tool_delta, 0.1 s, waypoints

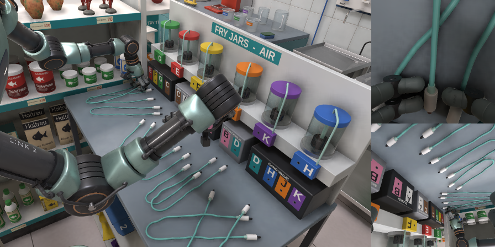R 52 445 618, -14 75 65, -98 0 -21, 126, tips 0 -75 146, 12 74 147, -12 74 147. L -179 664 1175, 13 98 16, -81 2 59, 18, tips 0 18 129, 12 -17 130, -12 -17 130. Base. Camera 1516, 4 59 81, 100 -7 0

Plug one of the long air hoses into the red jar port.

R500499501500500500500i500500500m500500500 L501500502500500500502t500502501i500498501m500500500 B500500500
